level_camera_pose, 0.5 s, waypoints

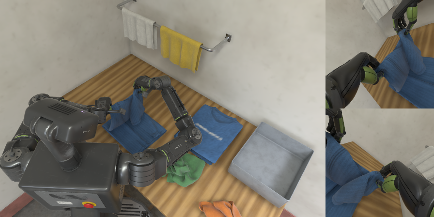R -135 898 884, -24 95 20, -74 -31 60, 2, tips 17 45 122, 22 62 126, 4 61 125, -12 55 122, -27 57 109. L -281 900 750, -4 96 29, 11 29 -95, 1, tips 17 -44 122, 20 -62 125, 3 -58 125, -13 -54 122, -28 -56 109. Base. Camera 1924, 0 76 65, 100 0 0
R466724471476595520426469560002t500500500i500500500m500500500r500500500l500500500 L430725437496596529511529405001t500500500i500500500m500500500r500500500l500500500 B500500500

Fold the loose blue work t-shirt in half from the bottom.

R455724477474595518422469554000t503526485i498479491m500490495 L421725441494596529519530406000t503473485i500520492m501509496 B487499458
